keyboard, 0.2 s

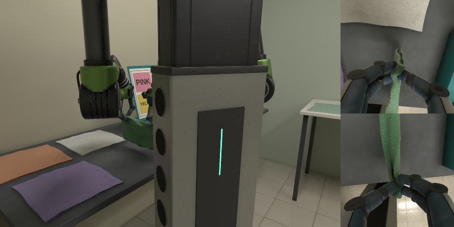R -50 256 867, 1 100 2, 63 -2 77, 0, tips 0 -8 141, 12 9 144, -12 11 145. L -201 256 993, -2 100 -2, 63 2 78, 0, tips 0 6 141, 12 -8 144, -12 -9 144. Base. Camera 399, 0 23 97, 100 0 0

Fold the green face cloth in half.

R> a5 f15 s5 x1 L> a4 f15 s5
